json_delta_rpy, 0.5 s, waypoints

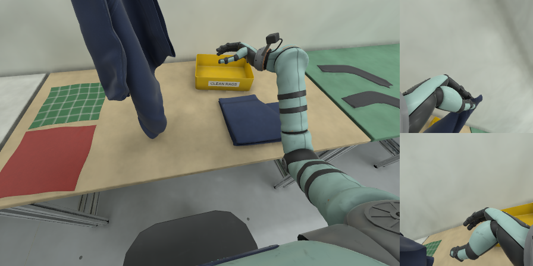R 590 -186 280, 17 95 -26, 98 -17 0, 49, tips 13 9 105, 18 70 106, 3 71 105. L 557 89 660, 9 -100 0, -100 -9 0, 0, tips 14 -33 106, 18 -43 106, 3 -40 105. Base. Head -12 49. Camera 121 -16 534, 57 -13 -81, -20 -98 2

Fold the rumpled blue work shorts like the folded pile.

{"right": {"position": {"x": -0.1, "y": 0.1, "z": 0.1}, "grip": 0.62, "thumb": {"thumb_x": 0.2, "thumb_y": -1.0, "thumb_z": 0.0}, "index": {"index_x": 0.0, "index_y": 0.2, "index_z": 0.0}, "middle": {"middle_x": 0.0, "middle_y": 0.2, "middle_z": 0.0}}, "left": {"position": {"x": 0.6, "y": -1.3, "z": 0.5}, "thumb": {"thumb_x": 4.3, "thumb_y": -36.7, "thumb_z": -20.6}, "index": {"index_x": -2.8, "index_y": 24.8, "index_z": -13.9}, "middle": {"middle_x": 1.7, "middle_y": 11.0, "middle_z": -7.0}}}
